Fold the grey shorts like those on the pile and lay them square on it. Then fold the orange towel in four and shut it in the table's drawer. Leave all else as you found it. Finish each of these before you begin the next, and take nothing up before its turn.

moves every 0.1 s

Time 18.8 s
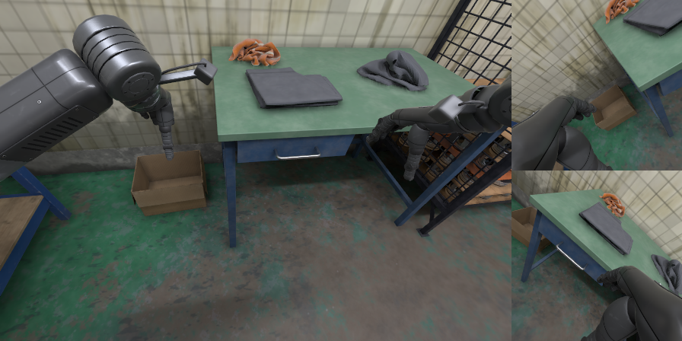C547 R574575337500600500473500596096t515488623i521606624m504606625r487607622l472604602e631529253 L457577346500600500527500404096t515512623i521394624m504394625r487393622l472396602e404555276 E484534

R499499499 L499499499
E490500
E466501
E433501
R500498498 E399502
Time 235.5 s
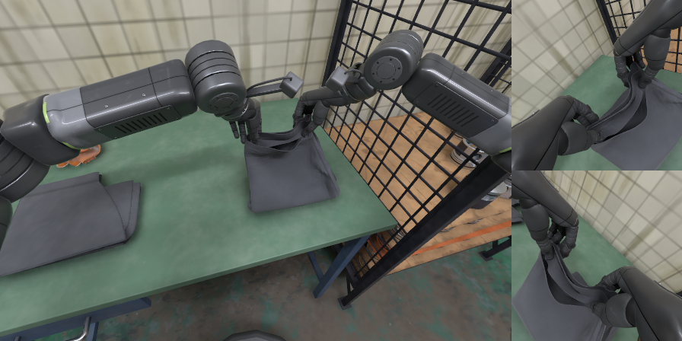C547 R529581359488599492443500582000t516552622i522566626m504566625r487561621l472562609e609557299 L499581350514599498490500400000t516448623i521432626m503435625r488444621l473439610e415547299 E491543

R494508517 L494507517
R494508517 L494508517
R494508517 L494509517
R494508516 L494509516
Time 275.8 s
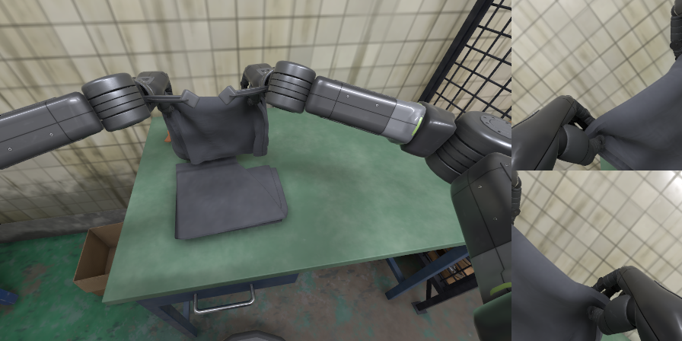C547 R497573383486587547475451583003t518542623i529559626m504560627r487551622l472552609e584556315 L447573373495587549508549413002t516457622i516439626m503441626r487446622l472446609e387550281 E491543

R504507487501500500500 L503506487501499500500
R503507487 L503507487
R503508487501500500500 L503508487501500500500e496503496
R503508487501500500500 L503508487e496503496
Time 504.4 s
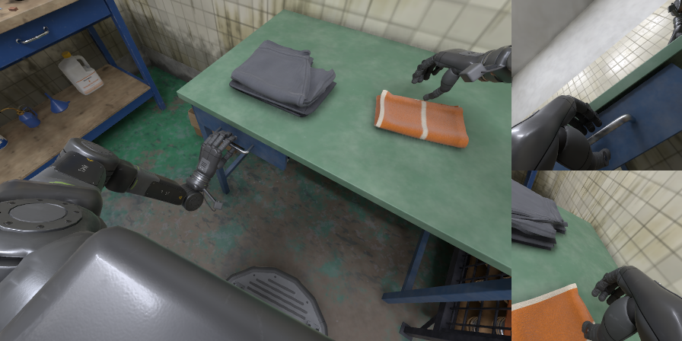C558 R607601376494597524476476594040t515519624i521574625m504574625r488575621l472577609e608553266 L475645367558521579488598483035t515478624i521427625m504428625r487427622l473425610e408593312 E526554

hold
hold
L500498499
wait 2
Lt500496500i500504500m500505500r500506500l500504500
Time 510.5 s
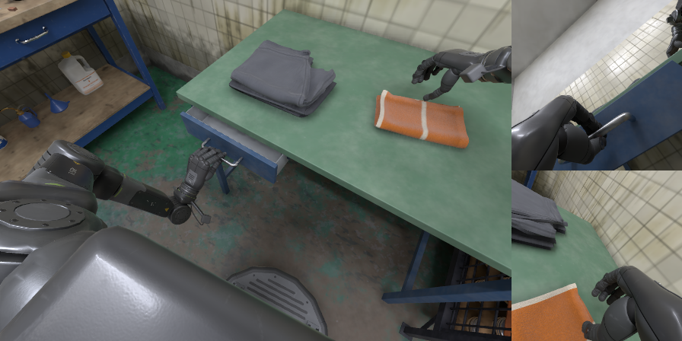C559 R607601376494597523476476594040t515519624i521574626m504574625r488575621l472577609e608552265 L466645355558521579487598483000t516459623i522451625m507456622r488454621l473446610e402591308 E526554

L487497480l502505498
L487497480
L487497481
L487497480
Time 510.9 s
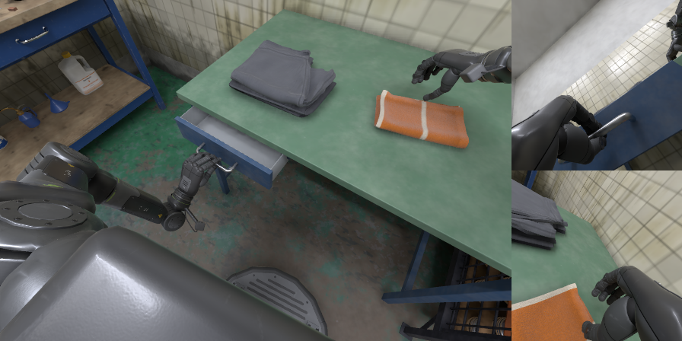C559 R607601376494597523476476594040t515519624i521574626m504574625r488575621l472577609e608552265 L462645350558521579487598483000t516459623i522451625m507456622r488454621l473446610e399590306 E526554

L487497480t501468482
L488497481
L487497481
L487497481
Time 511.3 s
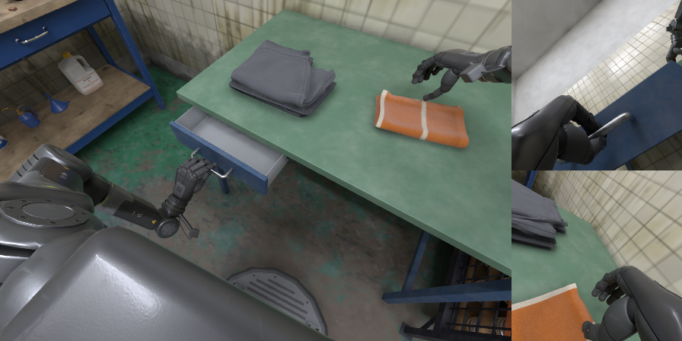C559 R607601376494597523476476594040t515519624i521574626m504574625r488575621l472577609e608552265 L458645345558521579487598483000t516459623i522451625m507456622r488454621l473446610e397589304 E526554

L487497480
L487497480
L487497481
L487497481
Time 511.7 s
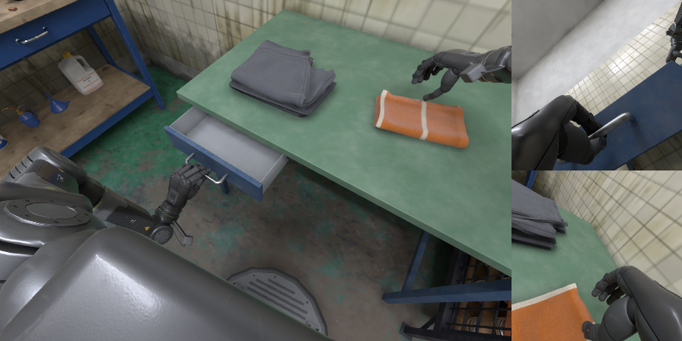C559 R607601376494597523476476594040t515519624i521574626m504574625r488575621l472577609e608552265 L455645340558521579487598483000t516460623i522451625m507456622r488454621l473446610e395589303 E526554

L487497480
L487497480e491499490
L487497480e491499489
L487497481t500468483e492499490
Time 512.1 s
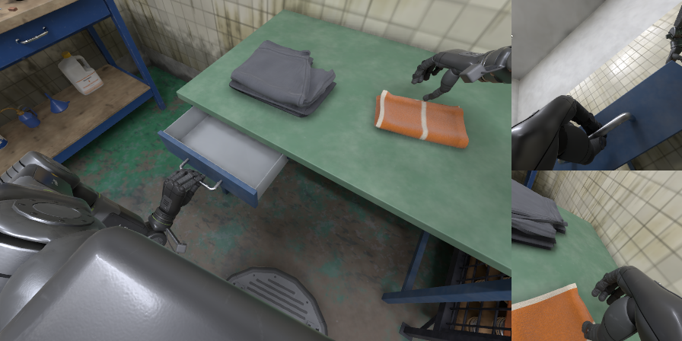C559 R607601376494597523476476594040t515519624i521574626m504574625r488575621l472577609e608553265 L451645334558521579487598483000t516460623i522451625m507456622r488454621l473446610e392589300 E526554

L489497484e493499492
L491497487e494500493
L494497490500499499500
hold
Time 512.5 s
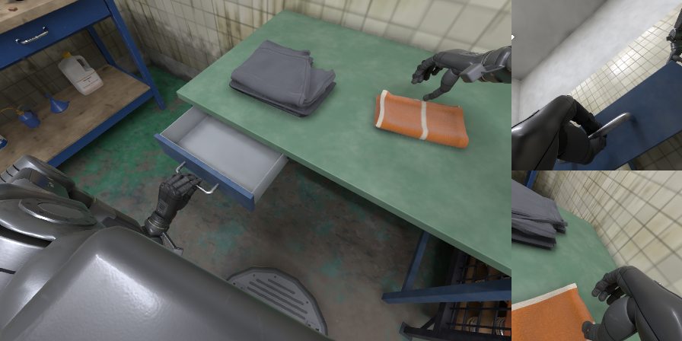C559 R607601376494597523476476594040t515519624i521574626m504574625r488575621l472577609e608552266 L449645332557520579488598484000t516460623i522451625m507456622r488454621l473446610e391589298 E526554

hold
L496497493499500499500
L495497492
L493497490
L492497488
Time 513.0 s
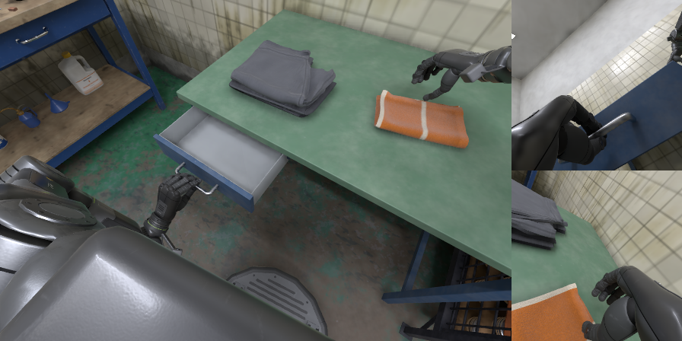C559 R607601376494597523476476594040t515519624i521574626m504574625r488575621l472577609e608552265 L449645331558521579488598483000t516460623i522451625m507456622r488454621l473445610e391589297 E526554

L492497488
L492497488
L492497489
L492497489e494499493
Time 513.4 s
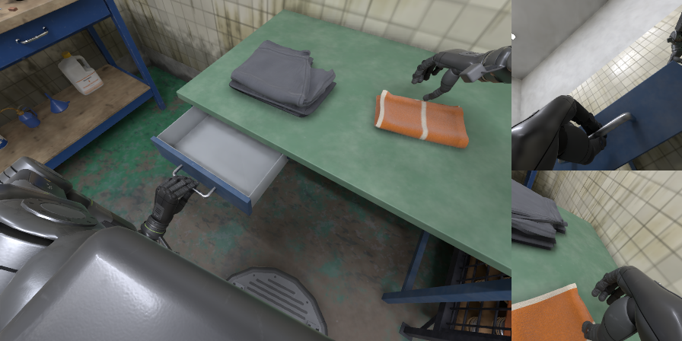C559 R607601376494597523476476594040t515519624i521574626m504574625r488575621l472577609e608552265 L447645329558521579488598483000t516460623i522451625m507456622r488454621l473445610e390589297 E526554

L492497489e494499492
L492497488e495498493
L492497489e496498495
L492497489
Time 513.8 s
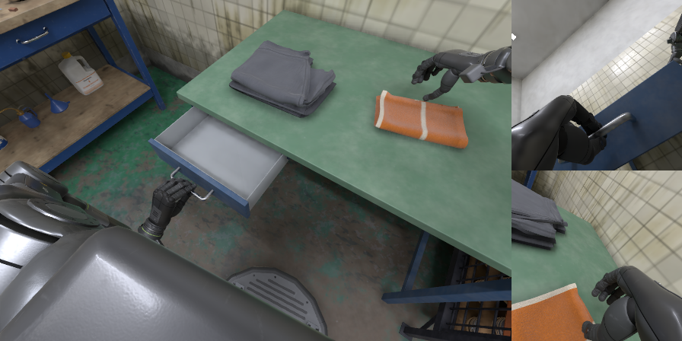C558 R607601376494597523476476594040t515519624i521574626m504574625r488575621l472577609e608552266 L446645327558521579488598483000t516460623i522451625m507456622r488454621l473445610e389589294 E526554

L492497489
L492497489
L492497489t499468483
L492497489
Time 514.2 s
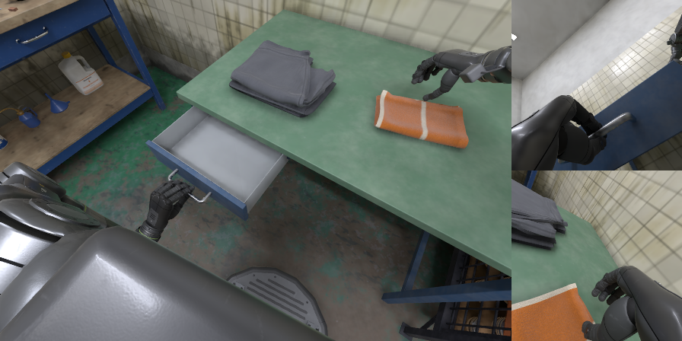C558 R607601376494597523476476594040t515519624i521574626m504574625r488575621l472577609e608553266 L444645325558521579488598483000t516460623i522451625m507456622r488454621l473445610e388589294 E526554

L492497489
L492497489e495498493
L492497489e494498492
L491497488
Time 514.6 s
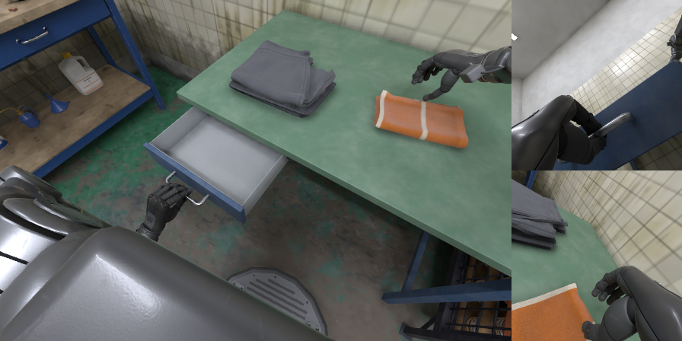C558 R607601376494597523476476594040t515519624i521574626m504574625r488575621l472577609e608553266 L443645323558521579488598483000t516460623i522451625m507456622r488454621l473445610e387589292 E526554

L491497488
L492497489l501506498
L492497490
L492497489
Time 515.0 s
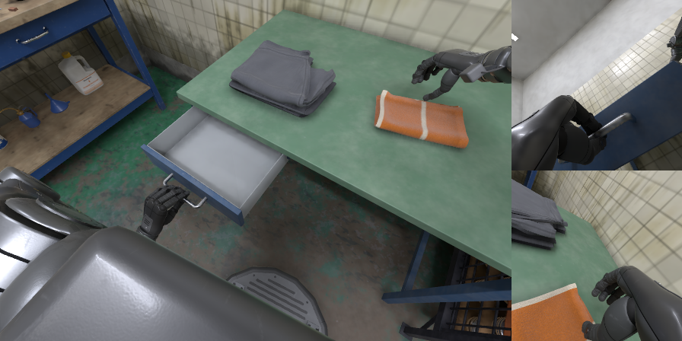C559 R607601376494597523476476594040t515519624i521574626m504574625r488575621l472577609e608553266 L441645321558521579488598483000t516460623i522451625m507456622r488454621l473446610e386588291 E526554

L491497489
L491497489e495498494
L491497489e495498493
L491497489e495498493
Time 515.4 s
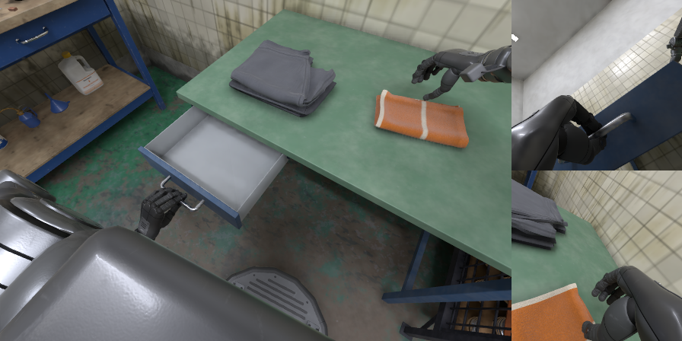C559 R607601376494597523476476594040t515519624i521574626m504574625r488575621l472577609e608553266 L440645319558521579488598483000t516460623i522451625m507456622r488454621l473446610e385588289 E526554

L491497489e496498494
L492497489e496498495
L492497489l502506498e496498495
L491497489e496498495
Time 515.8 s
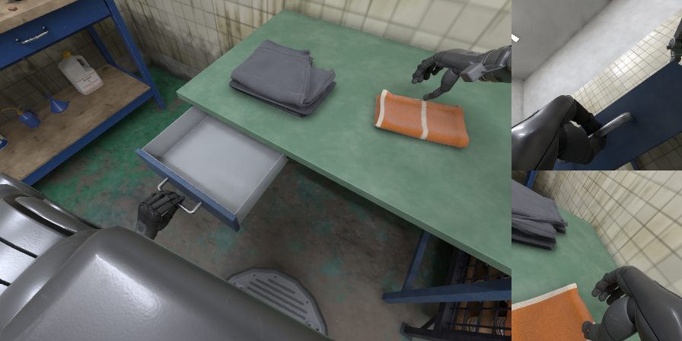C559 R607601376494597523476476594040t515519624i521574625m504574625r488575621l472577609e608552266 L438645317558521579488598483000t516460623i522451625m507456622r488454621l473446610e384588288 E526554

L491497489e496497495
L491497489e497497495
L492497490e497497495
L492497490e496498494
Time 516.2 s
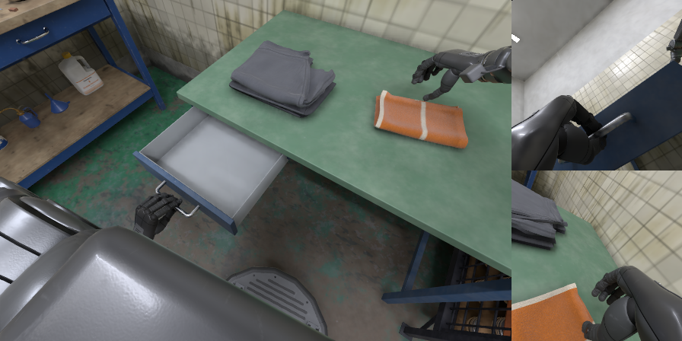C558 R607601376494597524476476594040t515519624i521574626m504574625r488575621l472577609e608553266 L437645315558521579488598483000t516460623i522451625m507456622r488454621l473446610e384588286 E526554

L491497489e496498495
L491497489e496497495
L491497489e496497495
L491497490e496497495
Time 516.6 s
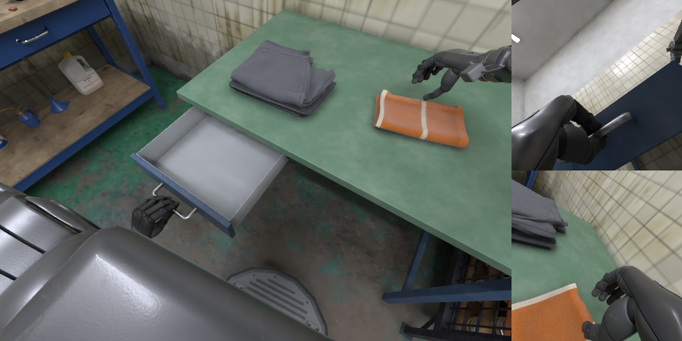C559 R607601376494597524476476594040t515519624i521574626m504574625r488575621l472577609e608552266 L435645313558521579488598483000t516460623i522451625m507456622r488454621l473446610e383588284 E526554

L491497490r500501500e497497495
L491497490
L491497490
L491497490t498468483r501502499
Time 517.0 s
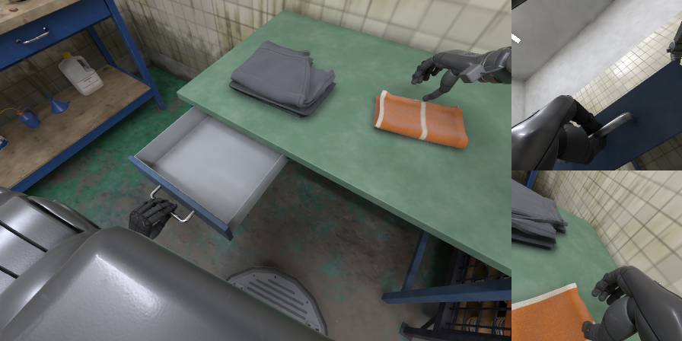C558 R607601376494597523476476594040t515519624i521574626m504574625r488575621l472577609e608553266 L434645311557521579488598483000t516460623i522451625m507456622r487454622l473446610e382588283 E526554

L491497489l501507497
L491497489
L491497490
L491497490i497520490
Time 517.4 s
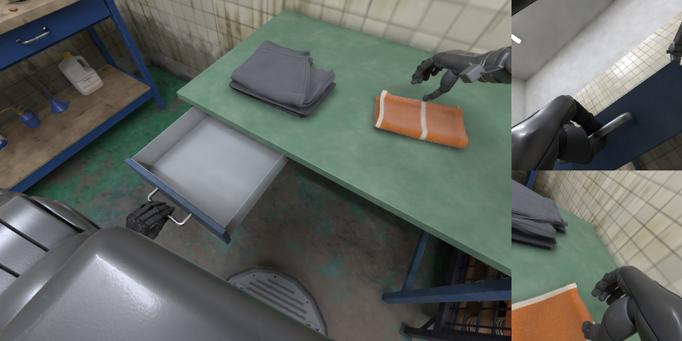C558 R607601376494597523476476594040t515519624i521574625m504574625r488575621l472577609e608553266 L433645309558521579488598483000t516460623i522451625m507456622r488454621l473446609e382588282 E526554

L491497490e496497494
L490497489e495497493
L490497489e496497493
L490497490e496497494
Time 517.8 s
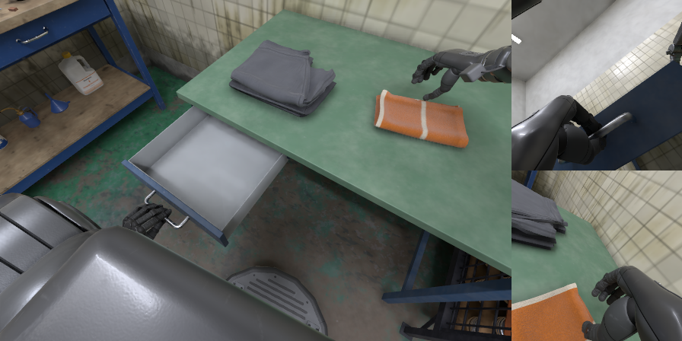C558 R607601376494597524476476594040t515519624i521574626m504574625r488575621l472577609e608553266 L431645307558521579488598483000t516460623i521451625m506456622r488454621l473446609e381588280 E526554

L491497491t504465481r500504498l500503499e497497494
R499498498 L500499499500500500500e500500501
L499498500
Lr501502498
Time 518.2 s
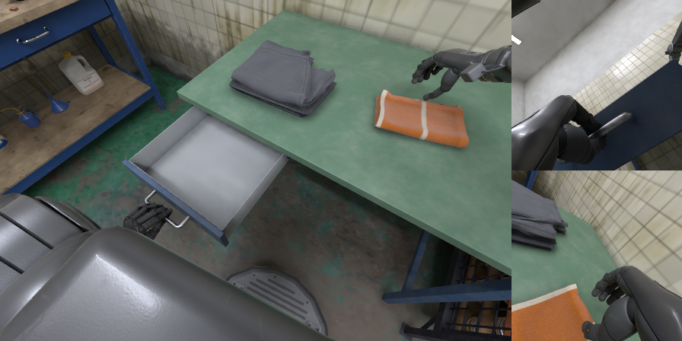C558 R607600376494597524476476594040t515519624i521574626m504574625r488575621l472577609e609552266 L432645308558521579488598483000t517459623i521451625m506456622r487456621l472446609e381588281 E526554

Li497521489l501503499
Lr501501499
hold
L500499499500500500500
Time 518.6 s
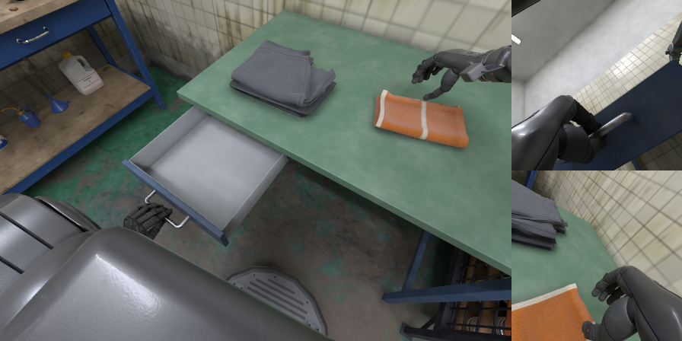C558 R607601376494597523476476594040t515519624i521574626m504574625r488575621l472577609e608553266 L431645308558521579488598483000t517459623i522451625m507456622r488455620l473446609e381587280 E526554

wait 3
L501499499500500500500
hold
hold
Lt503468481m498504498r500501500
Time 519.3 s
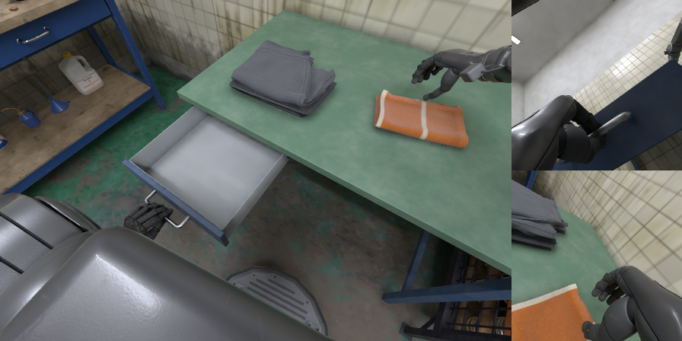C558 R607600376494597524476476594040t515519624i521574626m504574625r488575621l472577609e608553267 L432645308558521579487598483000t517459623i522451625m506456622r488455620l473446609e381588281 E526554

Li497520489
Lt501484492i499510496m499501499l501502499
Lt500503500i501498501m501498501r500500499l501500500
L500498499t500505500i501497501m502497501r500499500l500499500
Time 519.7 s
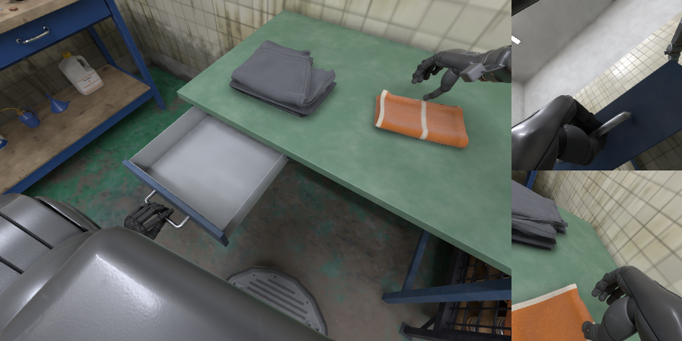C558 R607600376494597524476476594040t515519624i521574626m504574625r488575621l472577609e608553266 L432645308558521579487598483000t517460622i523448626m505456622r488455620l473445610e381588281 E526554

Lt499505500i500497500m502497501r500498500l500498500
L500499499t499504500i500495501m501496501r500497500l500498500
Lt499504501i500496500m501495501r500496500l500496500
Lt498510501i500487499m501488502r500487501l500491500
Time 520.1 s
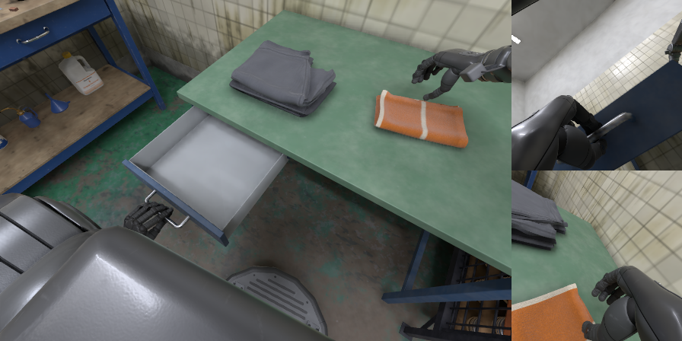C558 R607600376494597524476476594040t515519624i521574626m504574625r488575621l472577609e608553267 L432645308558521579487598483001t516464623i523446627m506452623r488452620l473442610e381587281 E526554

Lt498514501i499481498m500485501r500483501l500487500
Lt499516501i498479497m499482502r500479501
Lt499509501i499488499m498485501l500491500
Li499497500m498489501r500490500l500493500
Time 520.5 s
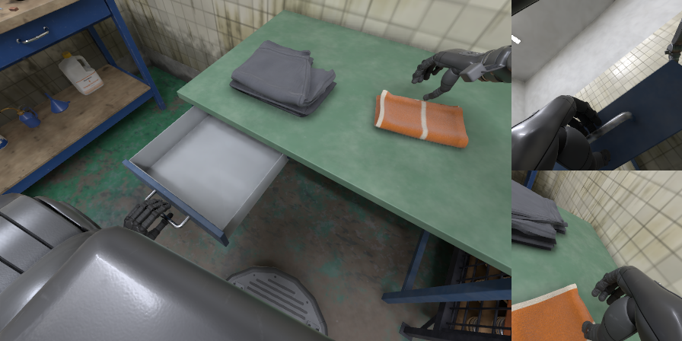C558 R607600376494597524476476594040t515519624i521574626m504574625r488575621l472577609e608553267 L432645308558521579487598483036t514480624i521425625m505432625r488430621l473429610e381588281 E526554

hold
Lt500499500
Lt501499500
hold
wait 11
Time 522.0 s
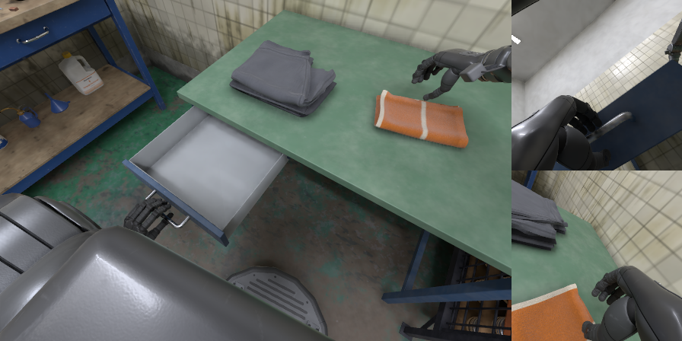C558 R607600376494597524476476594040t515519624i521574626m504574625r488575621l472577609e608553267 L432645308558521579487598483036t515479624i521427625m504428625r488427621l473425610e381588281 E526554

Rt500495500i500506500m500506500r500506500l500506500 L494497493499500499500
R502499499t500491500i500509500m500509500r500509500l500508500 L487495487498500500500
Rt500492500l500508500 L481493478496500502500e490488490
R501500499 L482489474495499504500e487482487
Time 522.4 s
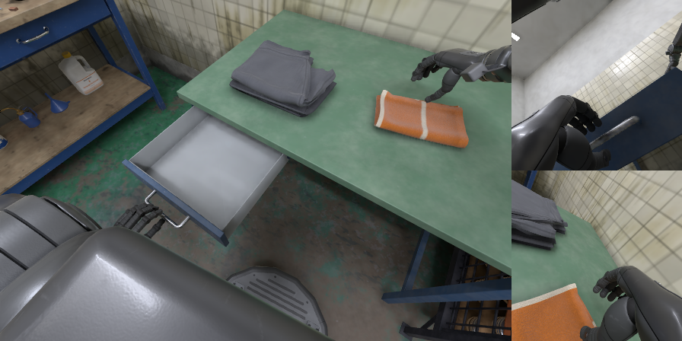C558 R607600376494597524476476594056t515511624i521582626m504583625r488583621l472585609e608553266 L426644302557525578486597479036t515479624i521427625m504428625r488427621l473425610e379585279 E526554

L491479480493496505500e486472496
R501499500 L502469492491494505500
L510462500491494505500
L513460501492494505500
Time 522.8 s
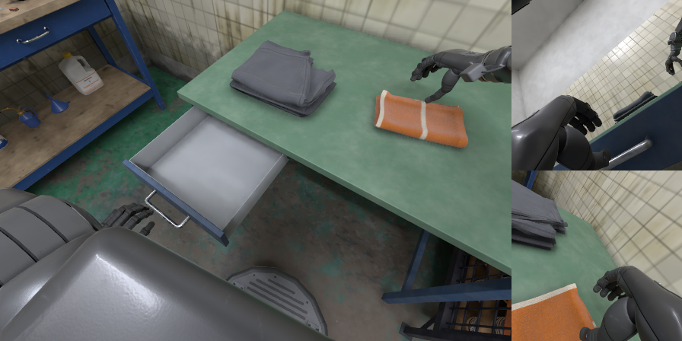C558 R607601377494597524476476594058t515511624i521583625m504583625r488584621l472586610e608553267 L427632299549538578481592467036t515479624i521427625m504428625r488427621l473425610e375572281 E526554

L515459501493494505500
L518462502493495505500
R502499497499501500500 L523469510495496503500
R503499495499503500500 L528477517496498502500
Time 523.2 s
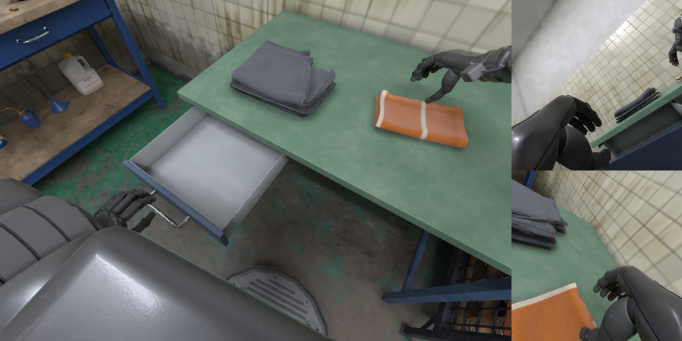C558 R608601376494597523477476594058t515511624i521583625m504583625r488584621l472586610e608553267 L434619302541548577479588457036t515479624i521427625m504428625r488427621l473425610e374559288 E526554

R505498493498503500500 L530484523498499501500
R505498492498502500500 L530489525498500501500
R506498491499502500500 L530491527
R506498491499502500500 L530491527498499500500
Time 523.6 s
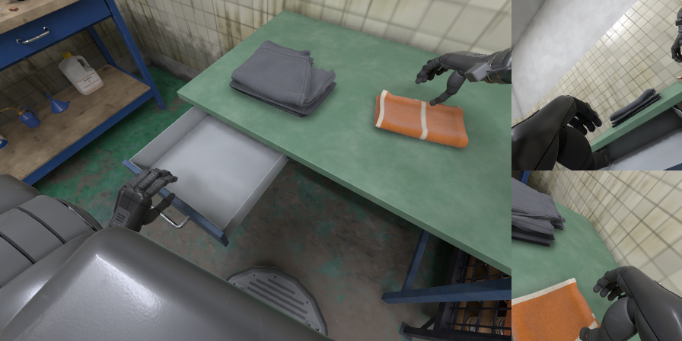C558 R610600373495598521480478596058t515511624i521583625m504583625r488584621l472586610e611551264 L446614312540551576477586454036t515479624i521427625m504428625r488427621l473425610e375555291 E526554

R506498491499502500500 L529492527498499501500
R505497491499502500500 L530492527
R505498491499502500500 L530492526499500501500
R506498491499502500500 L530492525498499501500
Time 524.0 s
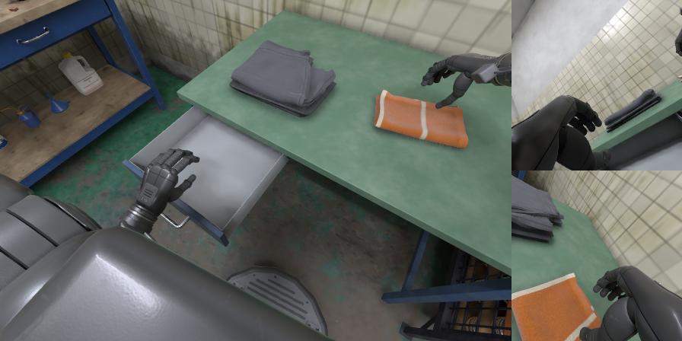C558 R611600370496598520482480596058t515511624i521583625m504583625r488584621l472586610e614549261 L457612322538553575477585452036t515479624i521427625m504428625r488427621l473425610e375557292 E526554

R506498491499502500500 L530492525
R506498491499502500500 L532491525498500501500
R506499490499502500500 L532491523497500501500
R506499490498502500500 L532490522497501502500
